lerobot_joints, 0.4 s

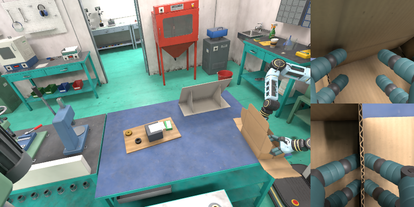R joints 110 33 -126 110 -105 56 -10, 503 -122 23, 36 1 -93, 3 -100 0, 0, tips 19 -6 128, 19 7 128, -19 7 128, -19 -6 128. L joints 97 56 -114 122 -147 29 -2, 526 77 92, 64 -53 -56, -39 -85 36, 36, tips 18 26 131, 19 -26 131, -19 -26 131, -19 26 131. Torso joints 672. Base. Camera 1070 717 936, 9 -81 -58, -99 -2 -13
{"right_j1.pos": 110.3, "right_j2.pos": 33.1, "right_j3.pos": -125.9, "right_j4.pos": 110.1, "right_j5.pos": -104.9, "right_j6.pos": 55.9, "right_j7.pos": -10.2, "right_grip.pos": 0, "right_thumb_x.pos": 18.5, "right_thumb_y.pos": -6.1, "right_thumb_z.pos": 127.5, "right_index_x.pos": 18.6, "right_index_y.pos": 6.8, "right_index_z.pos": 128.0, "right_middle_x.pos": -18.6, "right_middle_y.pos": 6.8, "right_middle_z.pos": 127.9, "right_ring_x.pos": -18.6, "right_ring_y.pos": -6.1, "right_ring_z.pos": 127.9, "left_j1.pos": 96.8, "left_j2.pos": 55.9, "left_j3.pos": -114.0, "left_j4.pos": 122.3, "left_j5.pos": -146.8, "left_j6.pos": 29.0, "left_j7.pos": -2.2, "left_grip.pos": 32, "left_thumb_x.pos": 18.3, "left_thumb_y.pos": 25.8, "left_thumb_z.pos": 131.1, "left_index_x.pos": 18.6, "left_index_y.pos": -26.3, "left_index_z.pos": 131.4, "left_middle_x.pos": -18.6, "left_middle_y.pos": -25.8, "left_middle_z.pos": 131.3, "left_ring_x.pos": -18.6, "left_ring_y.pos": 25.9, "left_ring_z.pos": 130.9, "t1.pos": 671.8, "forward.pos": 0.0, "left.pos": 0.0, "turn_left.pos": 0.0}

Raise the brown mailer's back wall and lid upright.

{"right_j1.pos": 109.7, "right_j2.pos": 32.7, "right_j3.pos": -126.1, "right_j4.pos": 109.5, "right_j5.pos": -104.9, "right_j6.pos": 55.6, "right_j7.pos": -10.4, "right_grip.pos": 0, "right_thumb_x.pos": 18.5, "right_thumb_y.pos": 6.1, "right_thumb_z.pos": 120.7, "right_index_x.pos": 18.6, "right_index_y.pos": -16.5, "right_index_z.pos": 113.5, "right_middle_x.pos": -18.6, "right_middle_y.pos": -16.3, "right_middle_z.pos": 113.5, "right_ring_x.pos": -18.6, "right_ring_y.pos": 16.8, "right_ring_z.pos": 113.4, "left_j1.pos": 114.9, "left_j2.pos": 61.6, "left_j3.pos": -126.0, "left_j4.pos": 120.5, "left_j5.pos": -96.5, "left_j6.pos": 29.0, "left_j7.pos": -36.3, "left_grip.pos": 32, "left_thumb_x.pos": 18.4, "left_thumb_y.pos": 25.3, "left_thumb_z.pos": 131.1, "left_index_x.pos": 18.6, "left_index_y.pos": -25.4, "left_index_z.pos": 131.3, "left_middle_x.pos": -18.6, "left_middle_y.pos": -33.0, "left_middle_z.pos": 133.1, "left_ring_x.pos": -18.6, "left_ring_y.pos": 25.7, "left_ring_z.pos": 130.9, "t1.pos": 670.0, "forward.pos": 0.0, "left.pos": 0.1, "turn_left.pos": 0.0}
